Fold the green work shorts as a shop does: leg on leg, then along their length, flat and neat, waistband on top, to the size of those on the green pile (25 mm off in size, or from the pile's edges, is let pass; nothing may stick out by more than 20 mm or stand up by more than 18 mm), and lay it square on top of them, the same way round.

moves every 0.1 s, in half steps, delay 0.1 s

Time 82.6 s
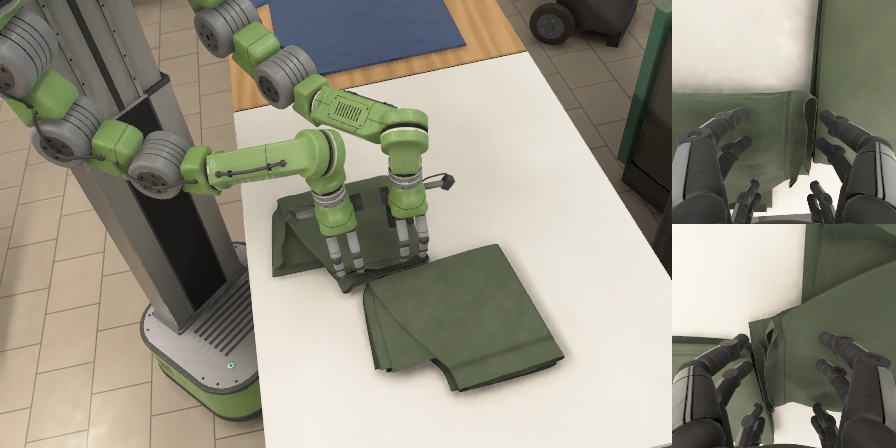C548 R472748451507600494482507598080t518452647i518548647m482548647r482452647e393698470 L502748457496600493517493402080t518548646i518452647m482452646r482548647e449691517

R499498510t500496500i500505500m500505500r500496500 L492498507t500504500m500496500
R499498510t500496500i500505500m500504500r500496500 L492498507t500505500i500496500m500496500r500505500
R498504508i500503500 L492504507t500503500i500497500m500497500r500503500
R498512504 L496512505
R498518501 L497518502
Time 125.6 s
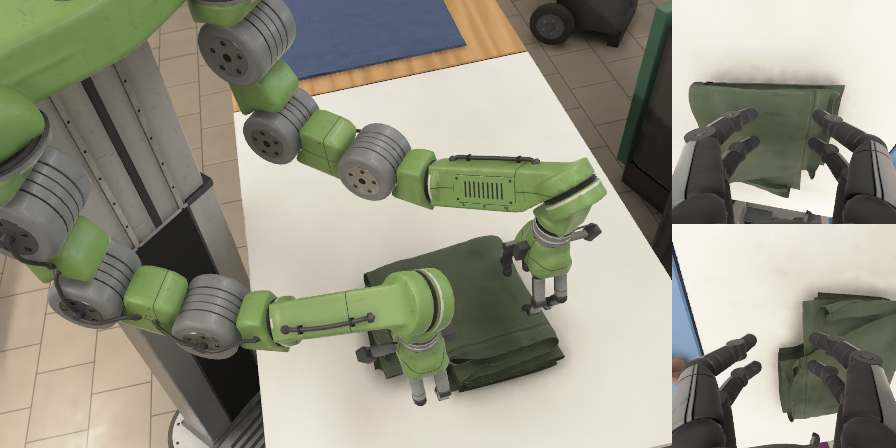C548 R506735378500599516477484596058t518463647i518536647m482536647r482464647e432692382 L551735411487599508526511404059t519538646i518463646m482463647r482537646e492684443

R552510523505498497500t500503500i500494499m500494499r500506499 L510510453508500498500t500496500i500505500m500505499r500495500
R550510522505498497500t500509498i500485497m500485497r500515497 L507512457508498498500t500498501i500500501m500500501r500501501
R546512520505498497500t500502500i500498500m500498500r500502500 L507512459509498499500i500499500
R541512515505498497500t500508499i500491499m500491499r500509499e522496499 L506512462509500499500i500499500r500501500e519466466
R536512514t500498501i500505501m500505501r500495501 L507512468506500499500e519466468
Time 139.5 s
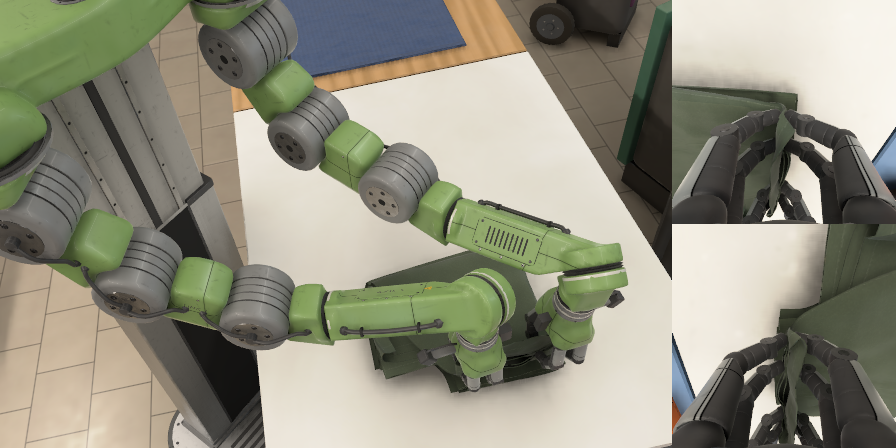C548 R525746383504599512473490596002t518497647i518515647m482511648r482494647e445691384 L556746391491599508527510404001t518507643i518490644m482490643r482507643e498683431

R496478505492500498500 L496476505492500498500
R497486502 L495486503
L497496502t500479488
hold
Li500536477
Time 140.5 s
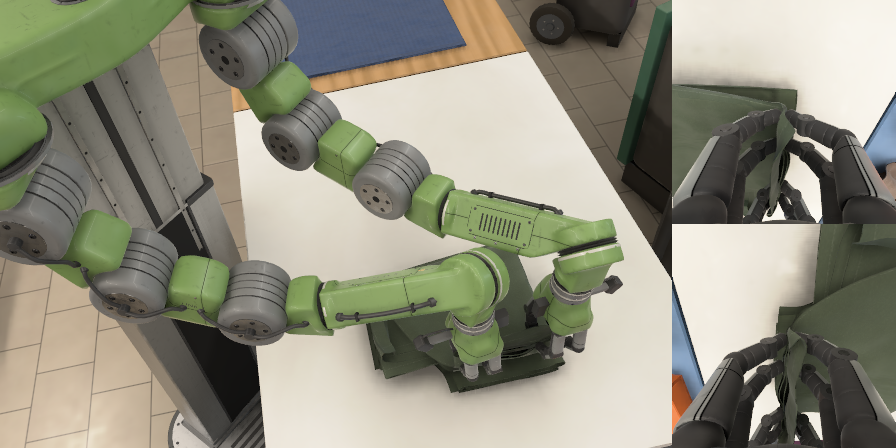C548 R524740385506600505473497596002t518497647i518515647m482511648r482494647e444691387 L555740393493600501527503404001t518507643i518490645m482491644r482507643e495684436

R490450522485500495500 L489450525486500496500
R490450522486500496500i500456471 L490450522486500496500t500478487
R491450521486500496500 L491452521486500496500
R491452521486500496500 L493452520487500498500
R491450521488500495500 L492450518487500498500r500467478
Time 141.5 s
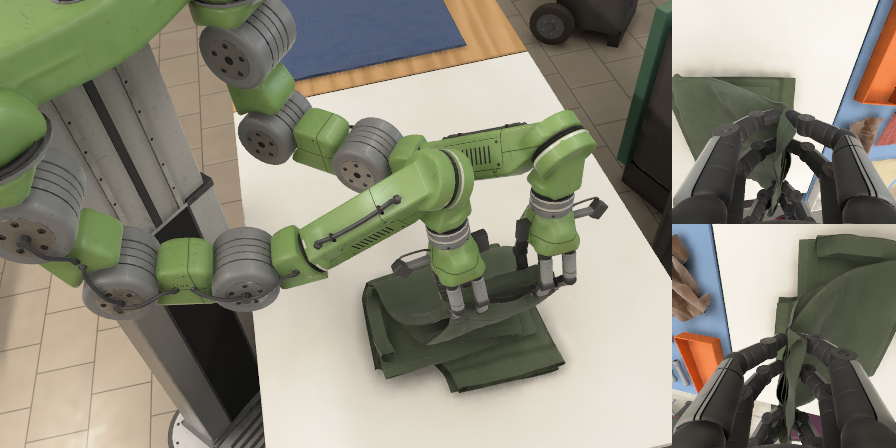C548 R521715395515597483473521594002t518497647i518515647m482510648r482493648e441684397 L552715403498598478527479406001t518508644i518491645m482491644r482507643e488682448

R492454518490500494500 L492454518489500497500
R494470513492500498500 L494468513
hold
hold
hold
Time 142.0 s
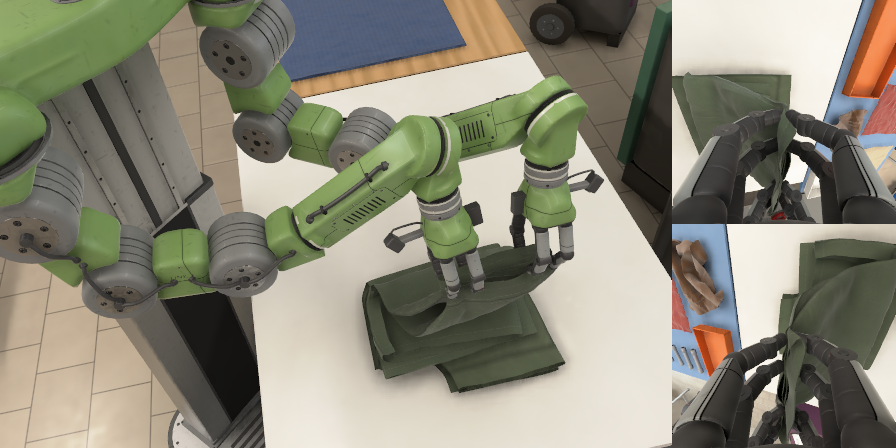C548 R521709398517596478474526593002t518497647i518514647m482510648r482493648e441681400 L551709406499596473527474407001t518508644i518491645m482491644r482507643e487680450

hold
hold
R496496500
hold
R498498497 L496498498
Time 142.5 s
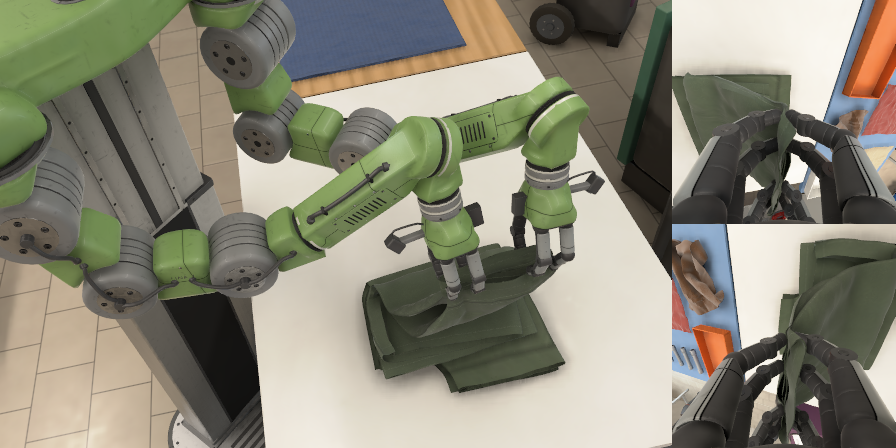C548 R521709398517596478474526593002t518497647i518514647m482510648r482493648e441681400 L551709406499596473527474407001t518508644i518491645m482491644r482507643e487680450

R499498494 L498498492 B498501500
R498498489 L500498488 B497503500
R499498487 L500496488498502501500 B495504501
R499498487 L499496487 B494505501
R502498483 L500498484 B493505501
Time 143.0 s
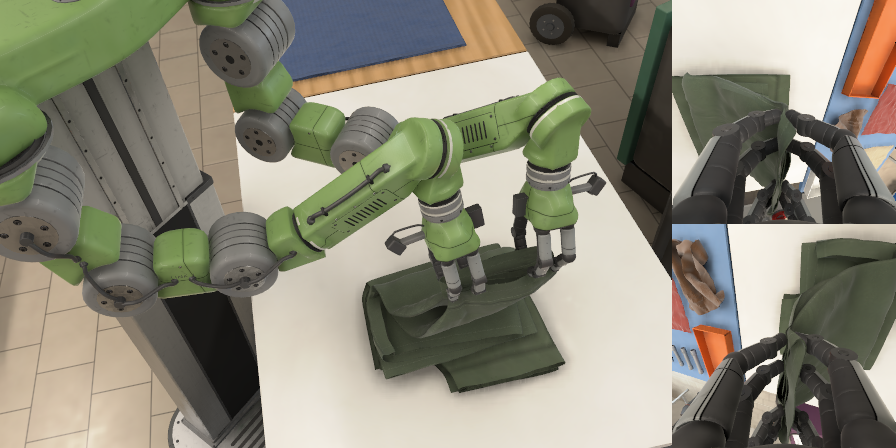C548 R521709397517596478474526593002t518497647i518514647m482510648r482493648e441681401 L552709405498596473526474407001t518508644i518491645m482491644r482507643e488680451

R500496479 L501498478499500498500 B492506501
R502498476 L502498476 B491507501
R502498471 L502498471 B490508501
R504498470 L502496471 B489508501
R504498470 L504496470 B488509501
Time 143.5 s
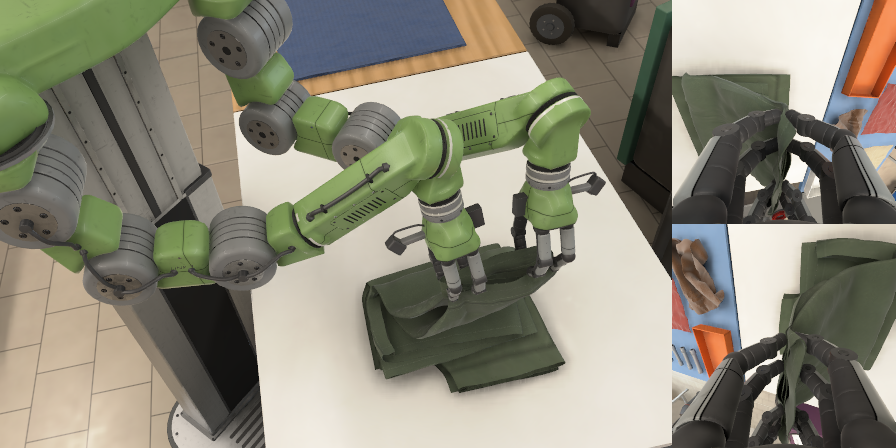C548 R521709397517596478473526593002t518497647i518514647m482510648r482493648e441681404 L552709405499596473527474407001t518508644i518491645m482491644r482507643e489680454

R503498468 L505498468 B487510502
R504496466499502498500 L504498466 B487510502
R504496466 L505496465 B487510502
R504498463 L504496463 B487510501
R504498463 L503498461499502498500 B486511501
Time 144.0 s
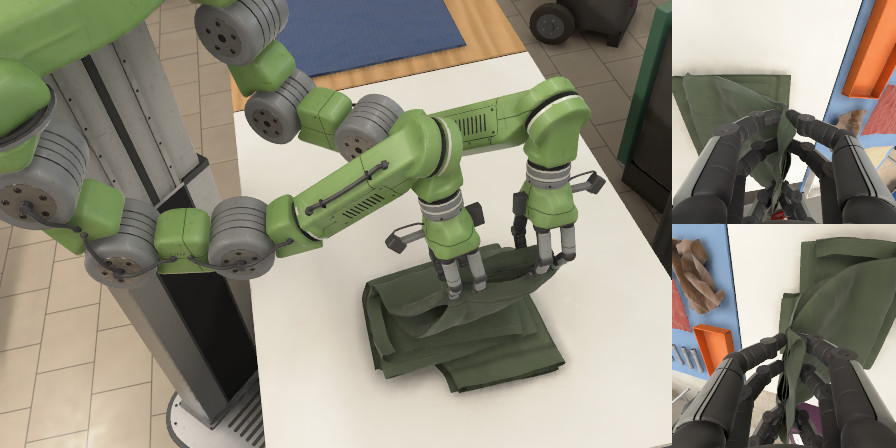C548 R521709397517596478474526593002t518497647i518514647m482510648r482493648e440681408 L552709405499596473527474407001t518508644i518491645m482491644r482507643e490679457

R505498460 L504498463 B485511502
R505498463 L505496463 B486511502
R504498466 L506496465 B486510502
R504498466 L505498463 B486510501
R505498463 L505498463 B486510501
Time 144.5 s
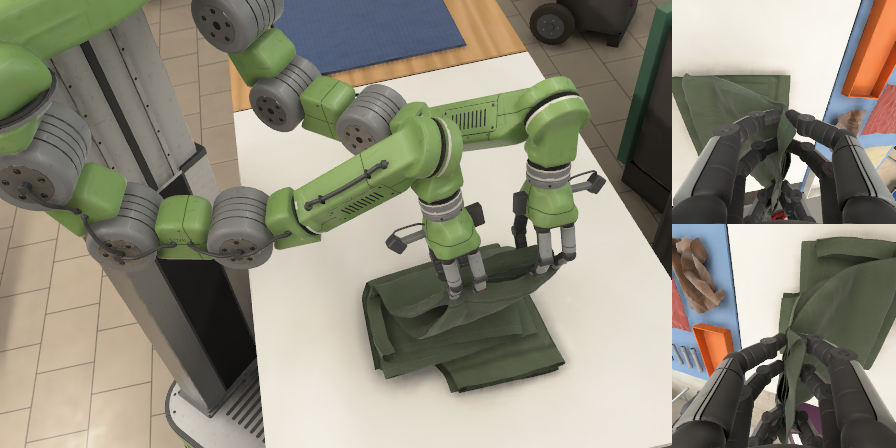C548 R521709398517596478473526593002t518497647i518514647m482510648r482493648e440681413 L552709405499596473527474407001t518508644i518491645m482491644r482507643e491676461

R503498464 L504498466 B487510501
R502498467500502500500 L505496468 B488510502
R503498469 L503496469500502500500 B488509502
R503496473 L502496471 B489509502
R502498474 L502498474 B490508501
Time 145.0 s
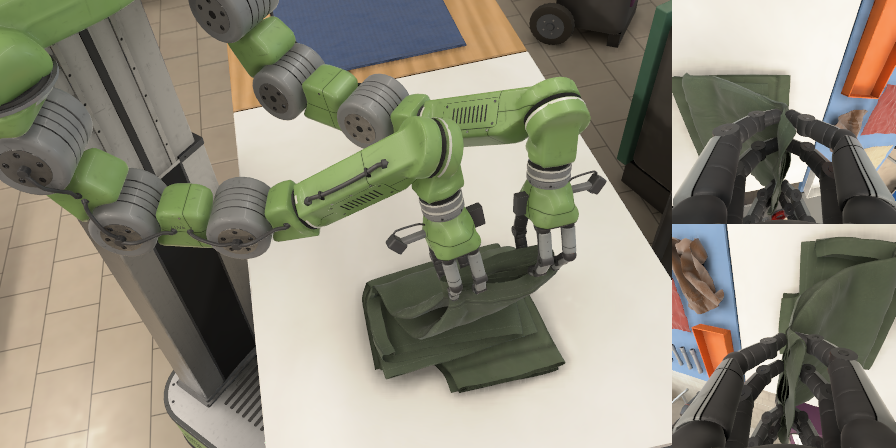C548 R521709398517596478473526593002t518497647i518514647m482510648r482493648e440679417 L552709406498596473526474407001t518508644i518491645m482491644r482507643e492673464

R500496475 L500498475 B491507501
R502498478 L502498478 B492506501
R501498481 L501498481 B493505501
R500498484 L500496484499500498500 B494505500
R500498487 L501498488 B495504500
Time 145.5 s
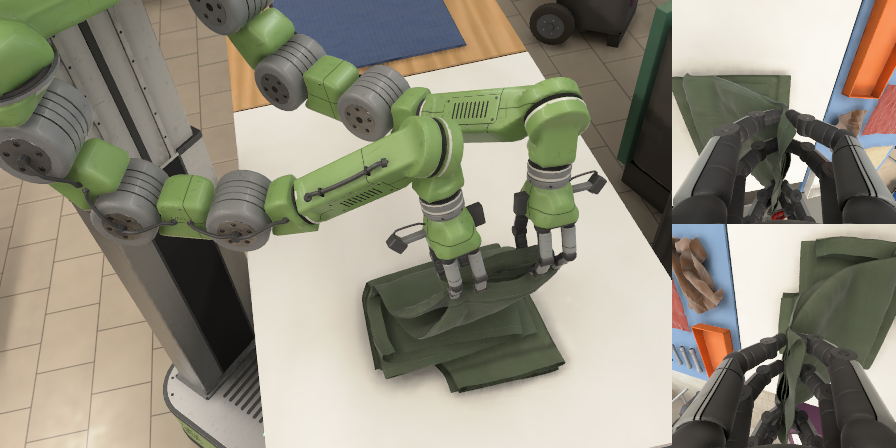C548 R521709398517596478473526593002t518497647i518514647m482510648r482493648e440679420 L552709406499596473527474407001t518508644i518491645m482491644r482507643e492671466

R497498490 L498496492 B496503500
R497498495 L498498496
L496498497
L496498497
hold
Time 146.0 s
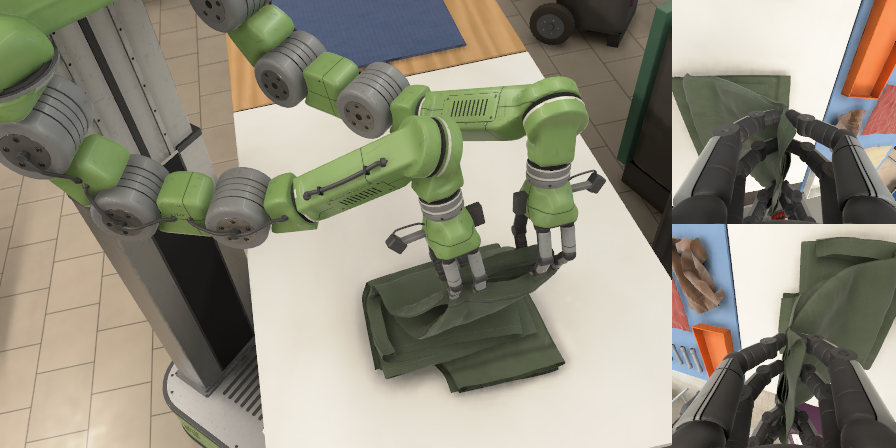C548 R521709397517596478473526593002t518497647i518514647m482510648r482493648e440679420 L552709406499596473527474407001t518508644i518491645m482491644r482507643e492671466

hold
hold
hold
hold
hold
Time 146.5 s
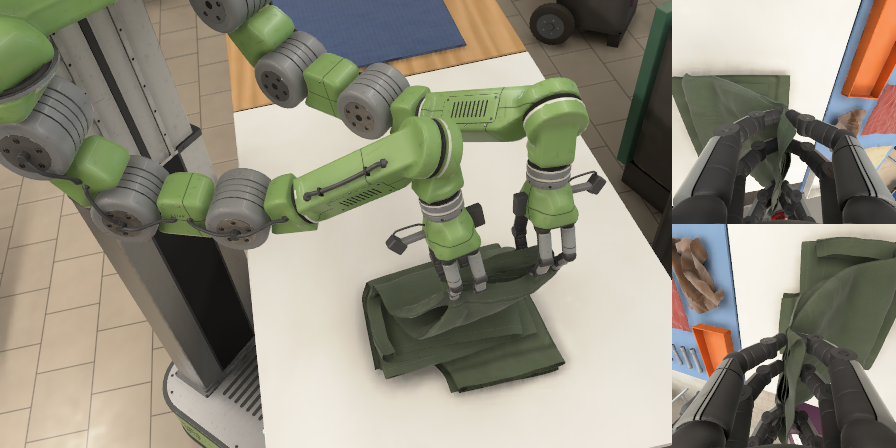C548 R521709397517596478473526593002t518497647i518514647m482510648r482493648e439679420 L552709406499596473527474407001t518508644i518491645m482491644r482507643e492671466

R497480499496500497500 L496478500497500499500
R495460498494500497500 L496460500494500497500
R494448501491500496500 L496446500491500496500
R494448501492500498500 L494448501492500498500
R496448500492500498500 L496446502492500498500
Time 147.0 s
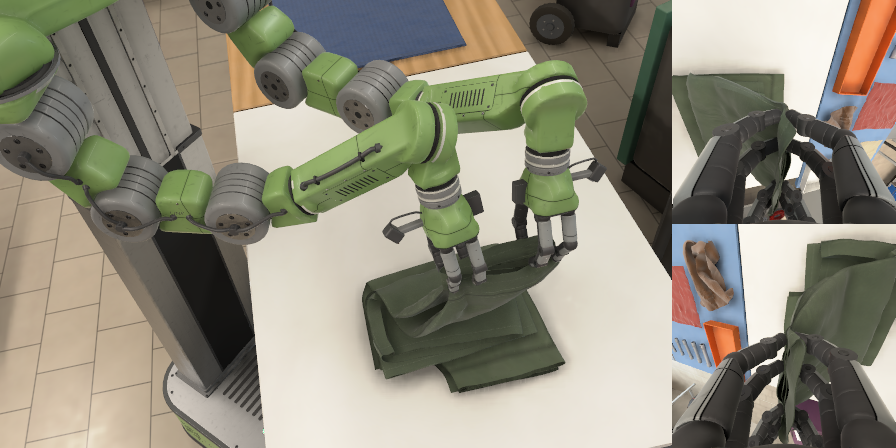C548 R521700397519594473474531591002t518497647i518514647m482510648r482493648e440675422 L552700405501595468526469409001t518508644i518491645m482491644r482507643e492669467

R496448500491500496500 L496450502492500498500
R496450500491500496500 L497450499490500499500
R496450500492500498500 L495450498490500499500
R496448500492500498500 L496448500492500498500
R495450498491500496500 L496448500492500498500
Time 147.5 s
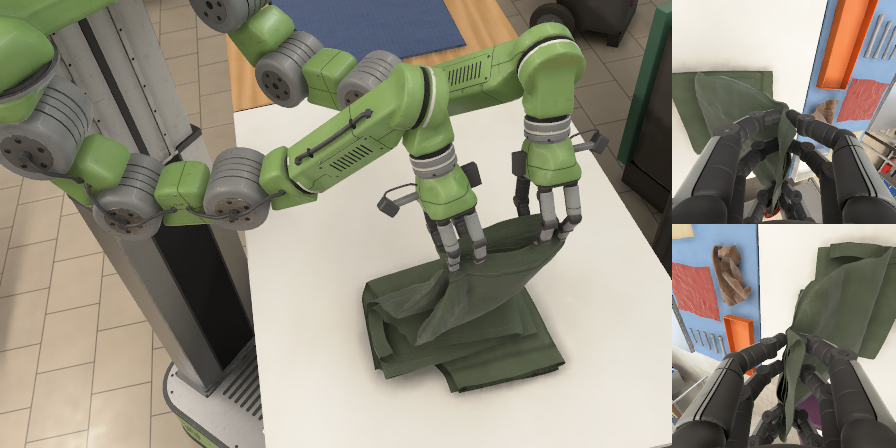C548 R521688397521592466475538589001t518497647i518514647m482510648r482493648e441669423 L552688405502592461526461411001t519508644i518491645m482491644r482507643e493665469

R495448496491500496500 L496448497492500498500
R498448492491500496500 L498450492492500498500
R499448489492500498500 L499450489491500496500
R499450489493500495500 L499450489491500496500
R499450489491498496500 L500448491491500496500
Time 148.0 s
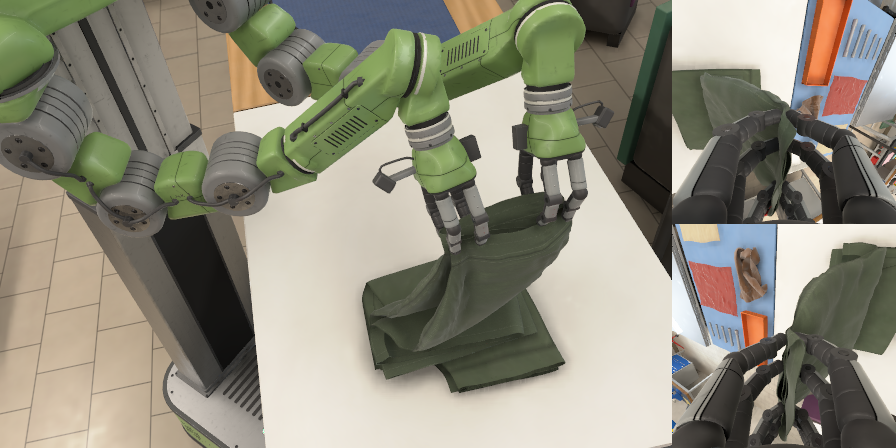C548 R521675395524588460476546586001t518497647i518514647m482510648r482493648e442663424 L552675403505589454524454415001t519508644i518491645m482491643r482508643e494661468

R498450492491498496500 L500448491492500498500
R497448490491500496500m500455468 L500448491491500496500
R499450489491500496500 L497450490491500496500
R499450489492500498500 L497450490491498496500
R500450491492500498500 L499450489492498498500
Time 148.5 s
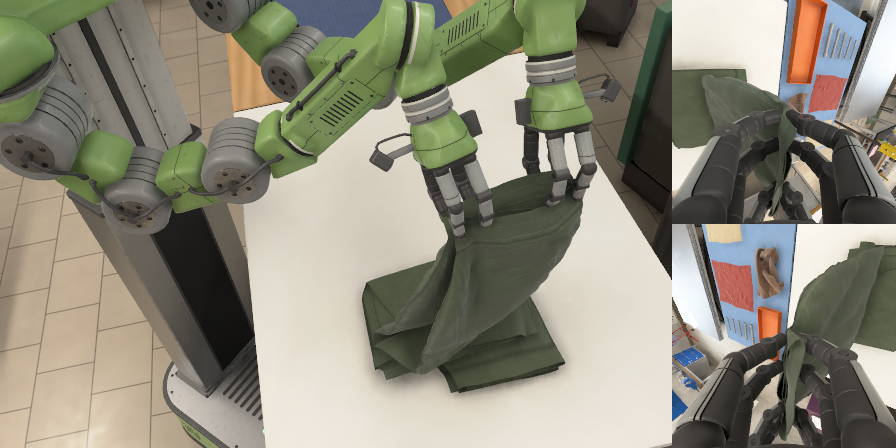C548 R522663392527584453477553582001t518497647i518514647m482510648r482493648e443656425 L553663400507585447523447418001t519508644i518491644m482491643r482508643e496655468

R499452489494500497500 L500452488494500497500r500466478
R500456487494500497500 L500454487494500497500
R499456485494500497500 L499458485494500497500
R499456485492500498500 L499456485492500498500
R499456485492500498500 L500456487491500496500t500477486
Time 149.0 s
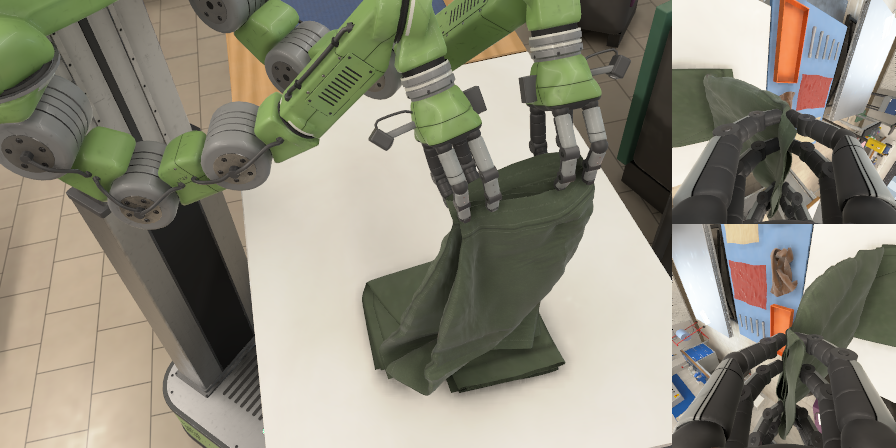C548 R523651389529581449478558579001t518497647i518514647m482510648r482493648e445650424 L554651397509581443522442422001t519508644i518491644m482491644r482507644e498649466

R500456484492498498500 L500456487493498495500
R500458487494498497500i500457472 L500458487494498497500
R499458485494500497500 L500456484494500497500
R499458485494500497500 L500458484494500497500
R499460485494500497500 L500458487494498497500
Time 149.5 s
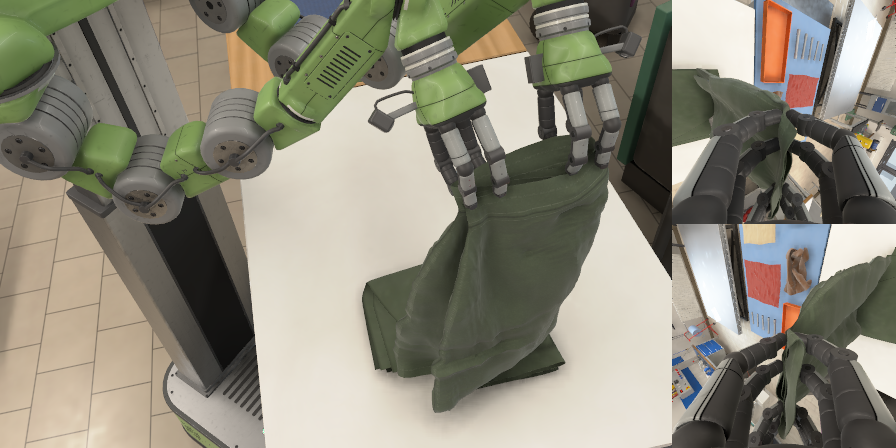C548 R524641385530577444479563575001t518497647i518514647m482510648r482493648e447643424 L555641393512578438521437425001t519508644i518491644m482491644r482507644e499643464

R498474492495500498500 L498474492
R496486497 L495488498497500499500
hold
hold
L496498500
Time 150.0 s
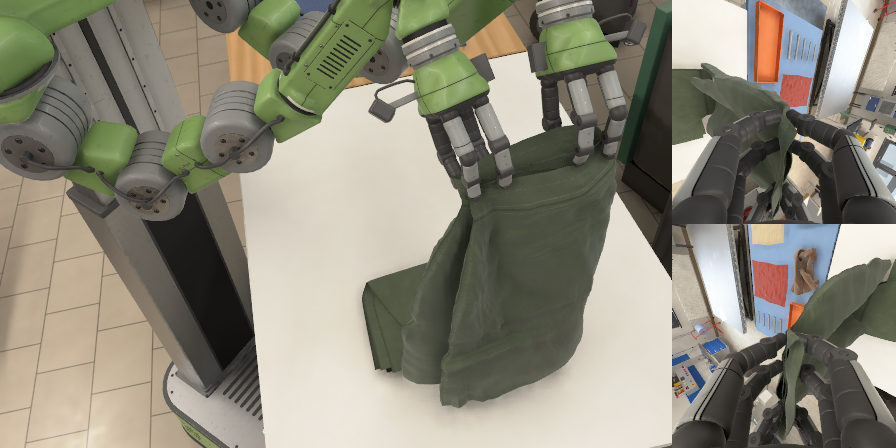C548 R525638384531576442479564574001t518497647i518514647m482510648r482493648e447641424 L555638392513576437521436427001t519508644i518491644m482491644r482507644e499641464

hold
R493498499
R491496500
L494498501
hold
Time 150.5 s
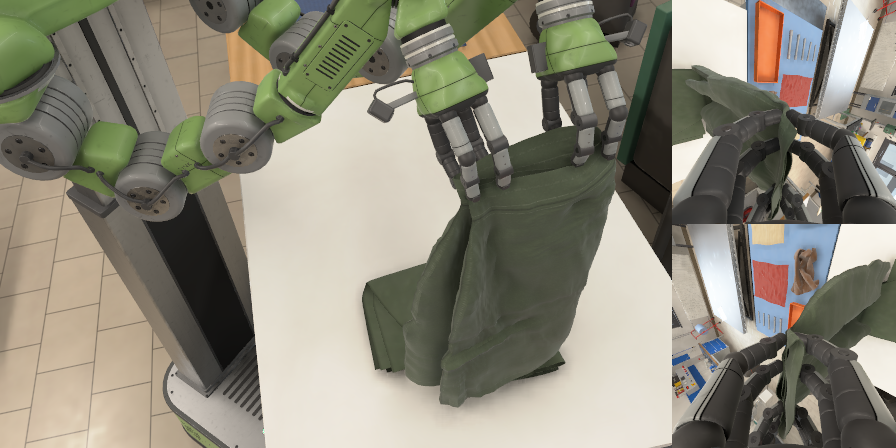C548 R524637383531576442479564573001t518497647i518514647m482510648r482493648e447642424 L555638392513576437521436427001t519508644i518491644m482491644r482507644e499641464

hold
hold
hold
R496498500
hold
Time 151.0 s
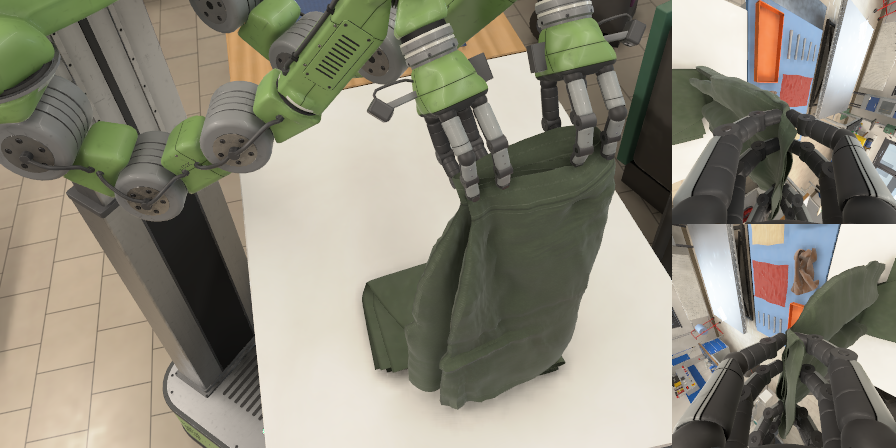C548 R524638384531576442479564573001t518497647i518514647m482510648r482493648e447642424 L555638392513576437521436427001t519508644i518491644m482491644r482507644e499641464

hold
hold
hold
hold
hold
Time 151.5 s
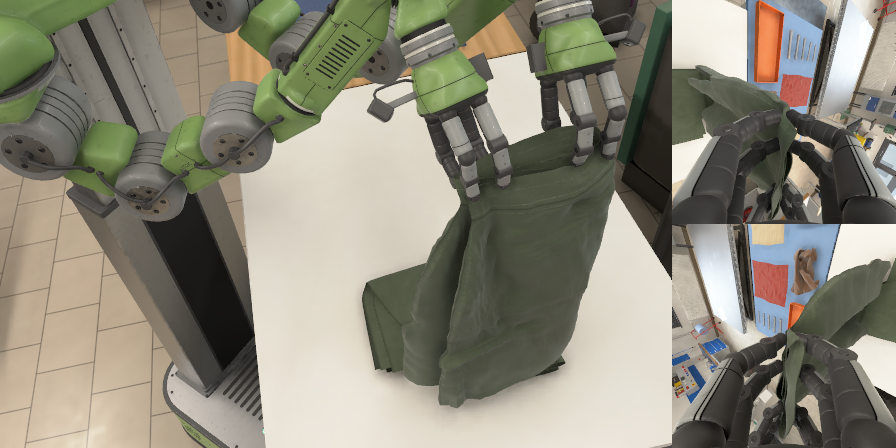C548 R524638384531576442479564573001t518497647i518514647m482510648r482493648e447642424 L555638392513576437521436427001t519508644i518491644m482491644r482507644e499641464

hold
hold
hold
hold
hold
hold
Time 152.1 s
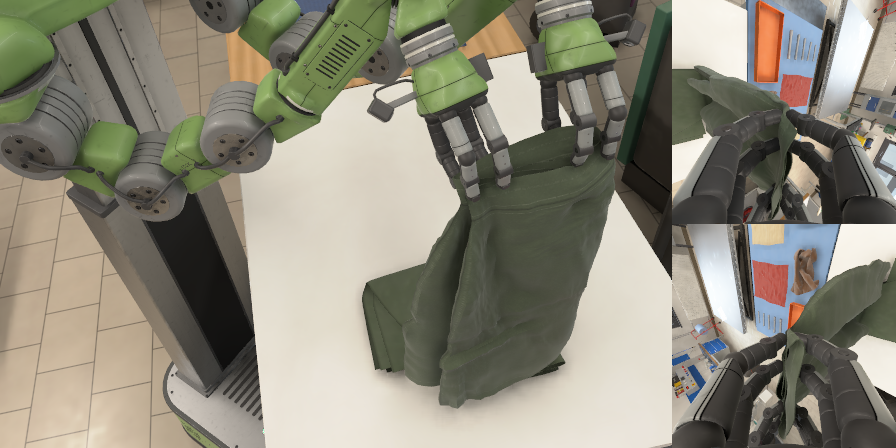C548 R524638384531576442479564573001t518497647i518514647m482510648r482493648e447642424 L555638392513576437521436427001t519508644i518491644m482491644r482507644e499641464

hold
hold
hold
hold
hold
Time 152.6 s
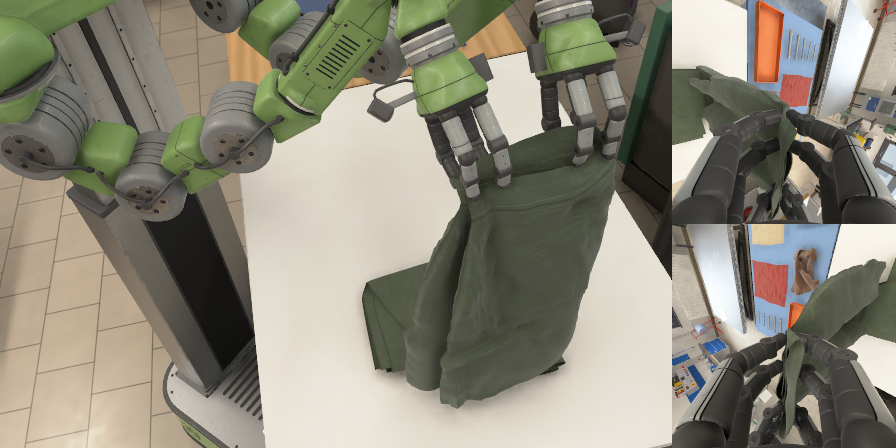C548 R524638384531576442479564573001t518497647i518514647m482510648r482493648e447642424 L555638392513576437521436427001t519508644i518491644m482491644r482507644e499641464

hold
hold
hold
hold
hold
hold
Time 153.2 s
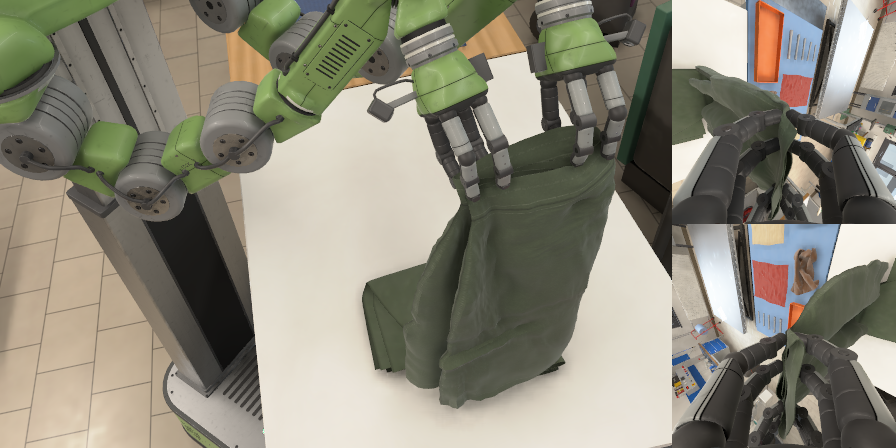C548 R524638384531576442479564573001t518497647i518514647m482510648r482493648e447642424 L555638392513576437521436427001t519508644i518491644m482491644r482507644e499641464

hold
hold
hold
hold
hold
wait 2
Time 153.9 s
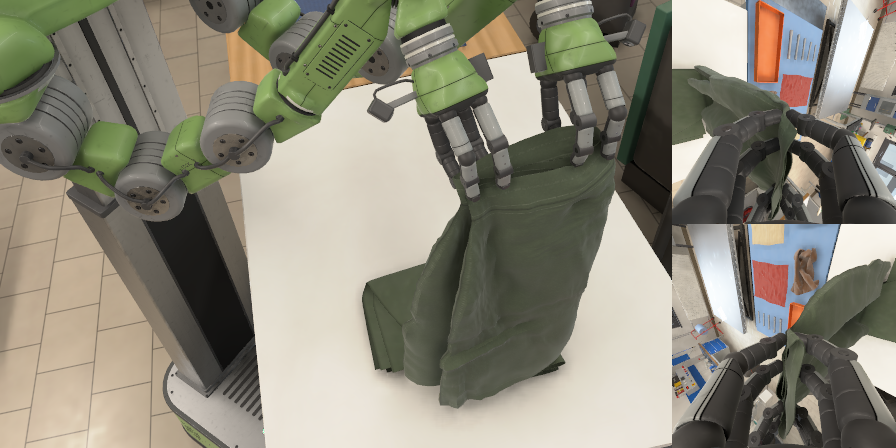C548 R524638384531576442479564573001t518497647i518514647m482510648r482493648e447642424 L555638392513576437521436427001t519508644i518491644m482491644r482507644e499641464

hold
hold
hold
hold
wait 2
R498500488 L498500488
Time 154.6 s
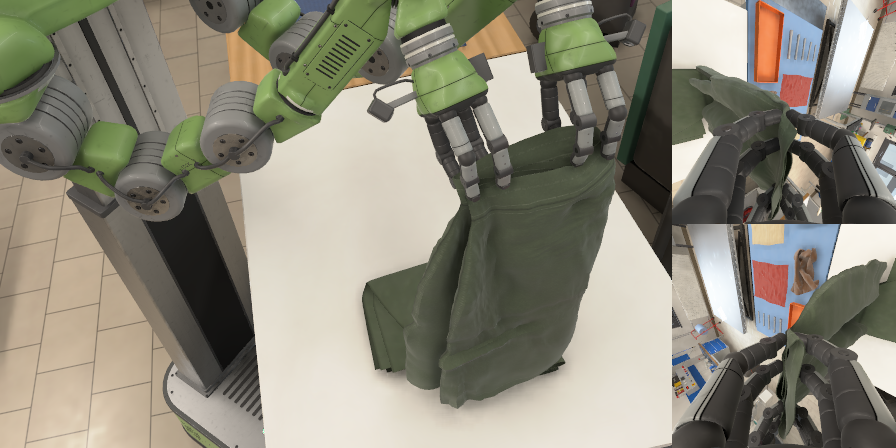C548 R524638384531576442479564573001t518497647i518514647m482510648r482493648e447642424 L555638392513576437521436427001t519508644i518491644m482491644r482507644e499641464

R502504474 L502502474
R504506466 L504506466
R503506469 L505506468
R502512478 L502512478
R498520488 L499518489
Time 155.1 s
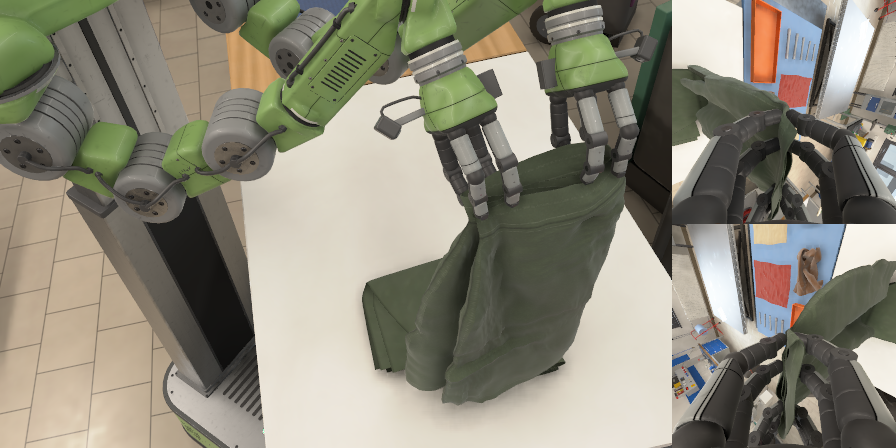C548 R526640377531576442479564574001t518497647i518514647m482510648r482493648e448643420 L557640385512577437521436426001t519508644i518491644m482491644r482507644e500639461

R497524495 L497524495
R496522497 L496524497
R495524507502500499500 L494526506502500499500
R491526516 L491526516
R488526525503500501500 L490526524503500501500
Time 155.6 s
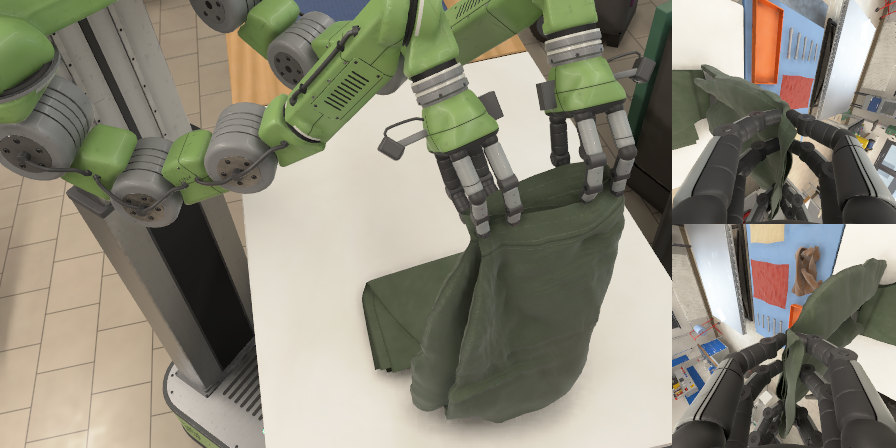C548 R526647377531576443479564574001t518497647i518514647m482510648r482493648e447649420 L557647385513577437521436426001t519508644i518491644m482491644r482507644e499645461

R487524527503500501500 L489524526503500501500
R489522526503500501500 L488524529503500501500
R489524526503500501500 L488524529503500501500
R488526532505500502500 L488526532505500502500
R486524537 L485524535
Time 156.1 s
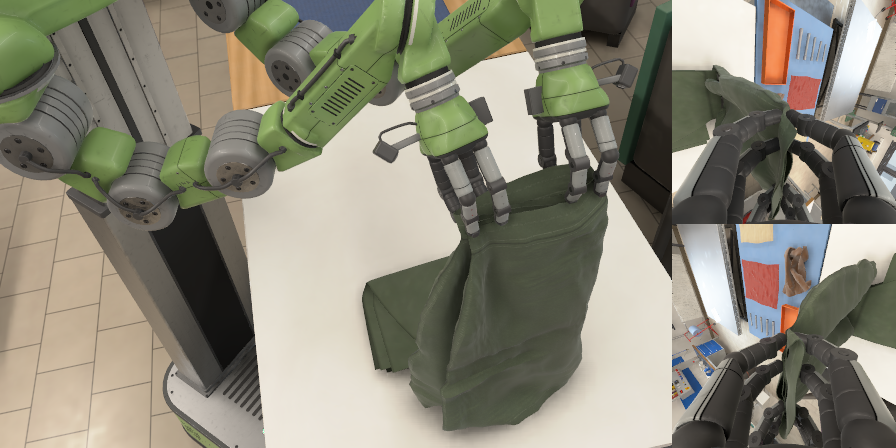C548 R524654384530578445478561576001t518497647i518514647m482510648r482493648e445654423 L555654392512579439522438424001t519508644i518491644m482491644r482507644e497653465

R484522538505500502500 L485522540505502502500
R483522541 L484520543505502502500
R484520543505500502500 L486520542506500503500
R483522541505500502500 L485522540
R483522541505500502500 L485522540504502503500
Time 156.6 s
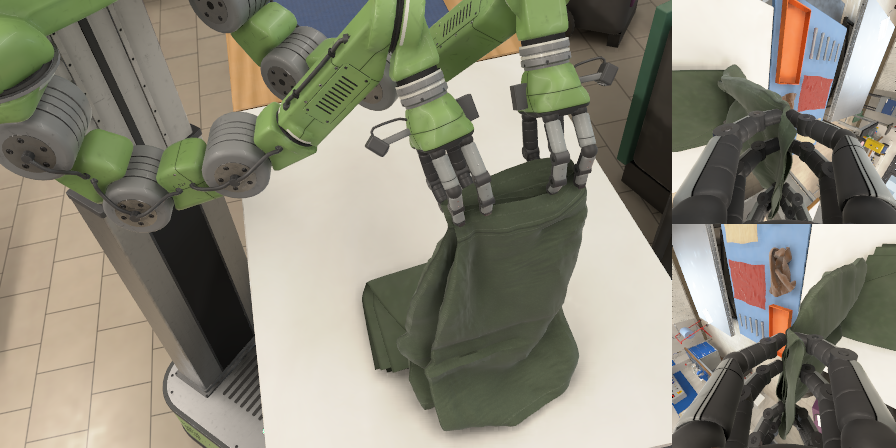C548 R521660395529581449478558578001t518497647i518514647m482510648r482493648e442658428 L552660403510581442523442422001t519508644i518491644m482491644r482507644e495659470

R484522538505500502500 L485522540505502502500
R486518537 L484518538506502503500
R486514537504500503500 L485514535
R485510535505502502500 L487512534505500502500
R487510534505502502500 L487510534506500503500
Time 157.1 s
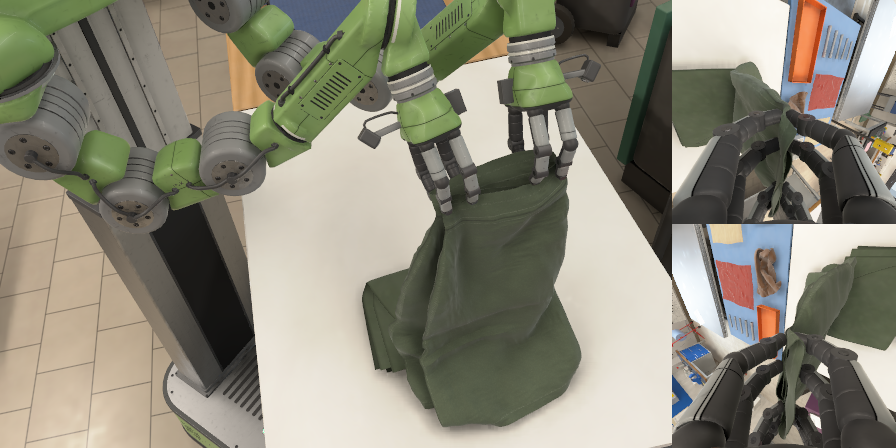C548 R518665405528583452477555581001t518497647i518514647m482510648r482493648e439660432 L549665413508583445523445420001t519508644i518491644m482491644r482507644e493663475

R487510534505500502500 L487510534
R487510534504500503500 L487510534504502503500
R485512535504500503500 L487512534505502502500
R486510533504502503500 L487510534506500503500
R488506532505500502500 L485506531
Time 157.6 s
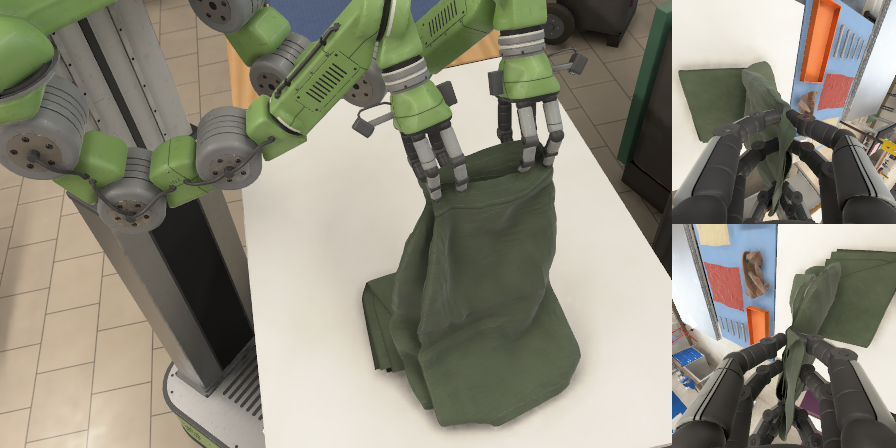C548 R516668413526585454477551583001t518497647i518514647m482510648r482493648e437660435 L547668422506586449524449417001t519508644i518491645m482491644r482507644e490664480

R488502527 L488502527503500501500
R488500525503500501500 L489500526503502501500
R488500525503500501500 L488500525503502501500
R489500526 L488502525503500501500
R488500527503500501500 L489500526503500501500
